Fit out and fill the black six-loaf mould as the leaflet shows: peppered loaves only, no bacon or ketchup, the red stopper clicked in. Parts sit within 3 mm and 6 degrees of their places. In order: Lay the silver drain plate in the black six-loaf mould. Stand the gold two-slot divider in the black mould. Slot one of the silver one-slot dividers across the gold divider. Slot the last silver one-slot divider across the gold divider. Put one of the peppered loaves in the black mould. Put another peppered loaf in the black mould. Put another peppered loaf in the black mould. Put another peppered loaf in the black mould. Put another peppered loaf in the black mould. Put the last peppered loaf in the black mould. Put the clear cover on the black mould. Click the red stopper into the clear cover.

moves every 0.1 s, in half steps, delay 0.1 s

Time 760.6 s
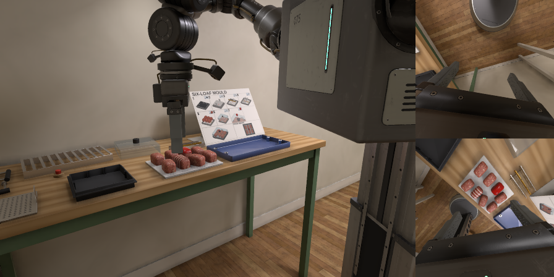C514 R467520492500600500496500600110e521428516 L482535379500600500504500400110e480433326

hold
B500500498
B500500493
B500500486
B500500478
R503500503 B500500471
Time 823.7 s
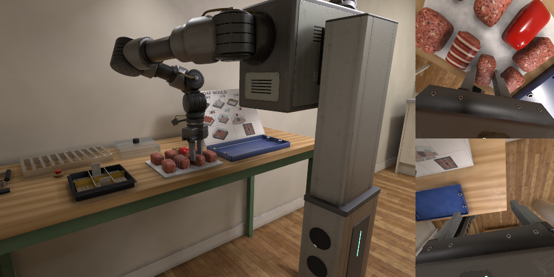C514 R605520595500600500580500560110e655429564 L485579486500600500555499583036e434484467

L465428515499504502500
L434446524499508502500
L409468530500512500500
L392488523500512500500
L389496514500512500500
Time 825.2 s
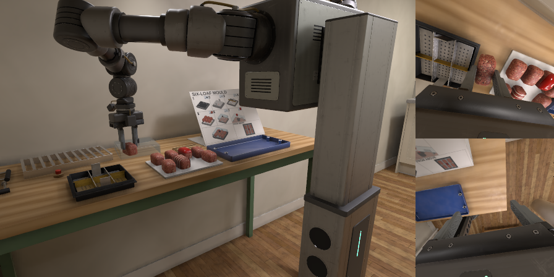C514 R605520595500600500580500560110e654428564 L423564473500600500577500564036e418469418

L428504430500512500500e503498436
L421508452500510500500
L433514469499508502500
L451518481499506502500
L475512493
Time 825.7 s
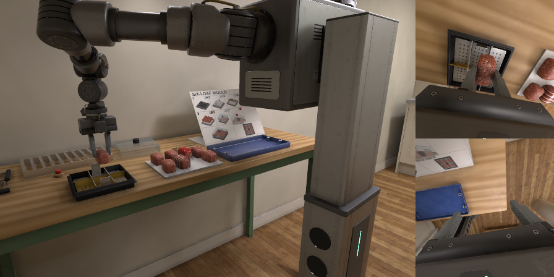C514 R605520594500600500580500560110e654428564 L404566457500600500583500556036e418470404

hold
hold
hold
hold
hold
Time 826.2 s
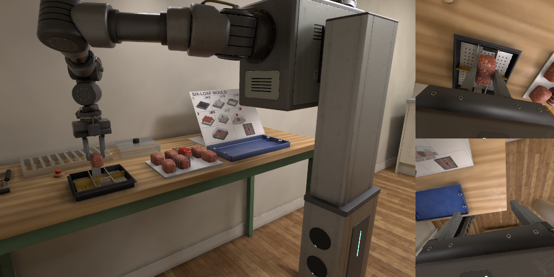C514 R605520594500600500580500560110e654428564 L401568456500600500584501555036e418471404

hold
hold
hold
L501510498
L501522498501500498500
L501532498
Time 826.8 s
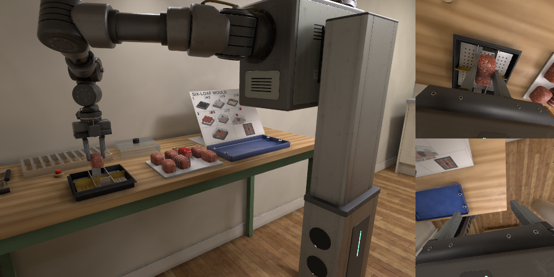C514 R605520595500600500580500560110e654428564 L401569456500600500584500555036e418471405

L500536500
L500534500
L500530500
L500522500
L500516500
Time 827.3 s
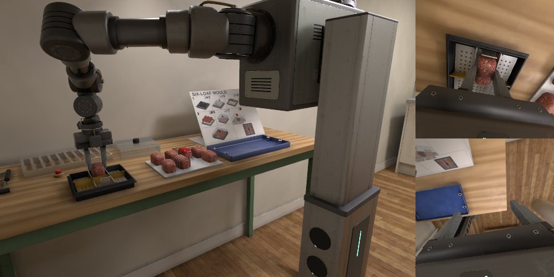C514 R605520595500600500580500560110e654428564 L401578456500600500583500555036e418476407

L501510498
L500506500
hold
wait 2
L501498498500500500510
hold
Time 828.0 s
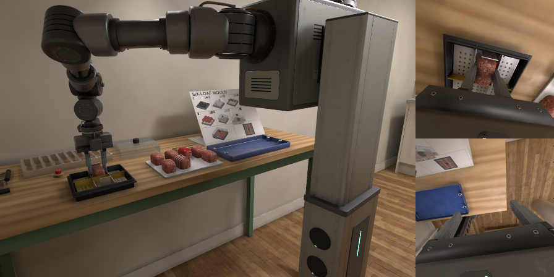C514 R605520595500600500580500560110e654428564 L401580456500600500584500555036e418477407

L500500500
hold
hold
hold
L500488500
L501466498
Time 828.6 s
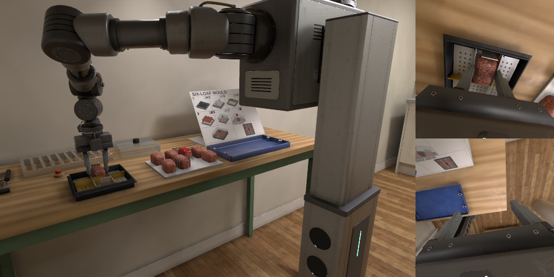C514 R605520595500600500580500560110e654428564 L401580456500600500584500555046e418477407

L514448511
L540444530
L564454549e501474531
L578472563e500478551
L582488571
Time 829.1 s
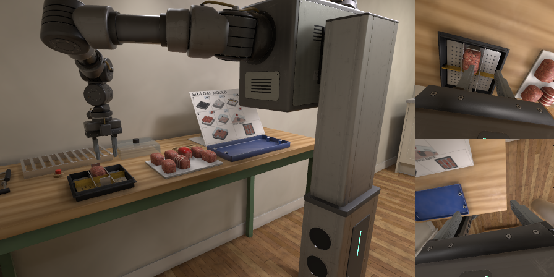C514 R605520594500600500580500560110e654428564 L410568463500600501584500555046e418472408

L578496578
L577502580
L578500578
L581500568
L586500559500500500500e516496582
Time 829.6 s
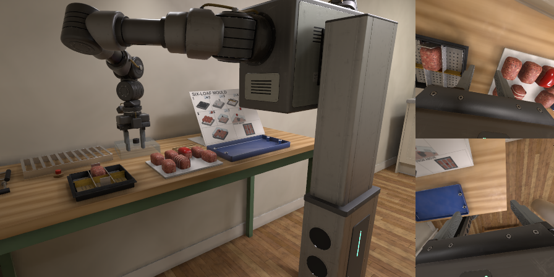C514 R605520595500600500580500560110e654429564 L433567484500600500584500555046e420471432

L579502543
L562502532
L539504516
L516502505
hold
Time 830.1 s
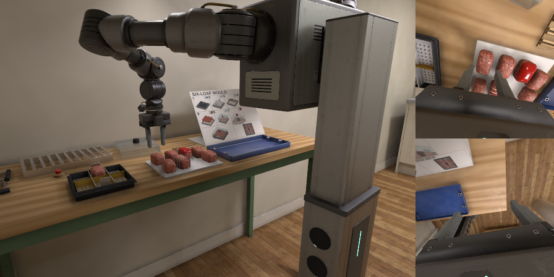C514 R605520595500600500580500560110e654428564 L447568491500600500583500555046e422470443

hold
hold
hold
hold
hold
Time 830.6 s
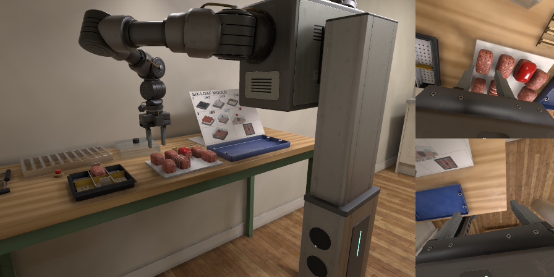C514 R605520595500600500580500560110e654428564 L447568491500600500583500555046e422471443

hold
L498516499
L497532500500502500500
L497544500
L500544500
L498540499
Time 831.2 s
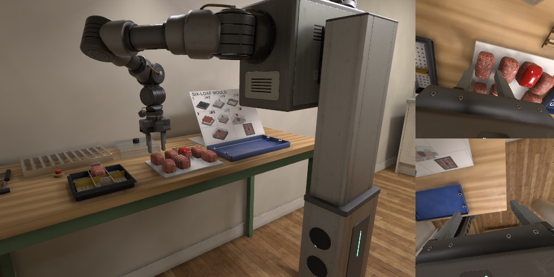C514 R605520595500600500580500560110e654428564 L446575491500600500584500554046e422474444

L500532500
L500518500500500500500
hold
L500500500
hold
hold
